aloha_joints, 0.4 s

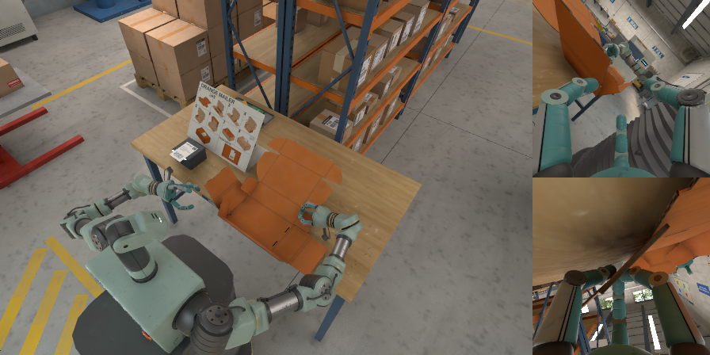R joints 61 25 -42 51 -103 99 30, 633 -116 848, 2 88 -48, -65 38 66, 2, tips 0 -17 146, 5 0 140, -5 -2 139. L joints -19 55 13 114 -50 62 -117, 376 267 908, 40 -91 5, -24 -5 97, 73, tips 0 45 147, 39 -22 146, -39 -22 147. Torso joints 267. Base. Camera -48 -450 1952, 51 39 -76, 62 -78 1
[-0.336, 0.964, 0.221, 1.998, -0.877, 1.081, -2.038, 0.52, 0.000, 0.045, 0.147, 0.039, -0.022, 0.146, -0.039, -0.022, 0.147, 1.073, 0.444, -0.730, 0.883, -1.794, 1.736, 0.527, 0.02, 0.000, -0.017, 0.146, 0.005, 0.000, 0.140, -0.005, -0.002, 0.139, 0.267, 0.000, 0.000, 0.000]

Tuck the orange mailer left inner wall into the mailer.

[-0.334, 0.963, 0.189, 1.887, -0.768, 1.075, -1.842, 0.52, 0.000, 0.045, 0.147, 0.040, -0.022, 0.146, -0.038, -0.023, 0.147, 1.073, 0.444, -0.731, 0.883, -1.795, 1.735, 0.528, 0.00, 0.000, -0.005, 0.145, -0.007, -0.004, 0.132, 0.007, -0.004, 0.131, 0.267, 0.000, 0.000, 0.000]
